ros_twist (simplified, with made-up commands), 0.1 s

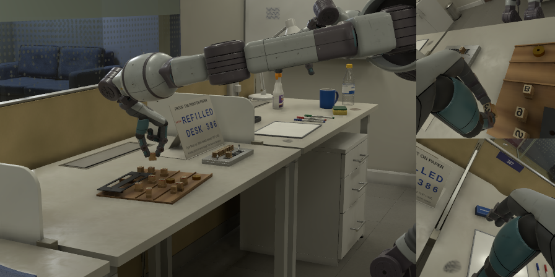R 648 -248 287, 0 0 -100, 100 0 0, 119, tips 21 -14 152, 30 130 154, 6 130 155. L 795 422 71, 1 1 -100, 53 84 2, 3, tips 21 -40 152, 24 -73 154, 9 -55 80. Base. Camera -602 2032 555, 58 -79 -20, -81 -59 0

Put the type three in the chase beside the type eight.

right_twist: {linear: {x: 0.000, y: 0.000, z: 0.000}, angular: {x: 0.00, y: 0.00, z: 0.00}}
right_gripper: {position: 0.119}
right_thumb: {thumb_x: 0.000, thumb_y: 0.000, thumb_z: 0.000}
right_index: {index_x: 0.000, index_y: 0.000, index_z: 0.000}
right_middle: {middle_x: 0.000, middle_y: 0.000, middle_z: 0.000}
left_twist: {linear: {x: -0.055, y: -0.143, z: 0.035}, angular: {x: 0.10, y: 0.04, z: 1.18}}
left_gripper: {position: 0.000}
left_thumb: {thumb_x: 0.000, thumb_y: 0.000, thumb_z: 0.000}
left_index: {index_x: 0.000, index_y: 0.000, index_z: 0.000}
left_middle: {middle_x: 0.000, middle_y: 0.000, middle_z: 0.000}
cmd_vel: {linear: {x: 0.000, y: 0.000}, angular: {z: 0.00}}
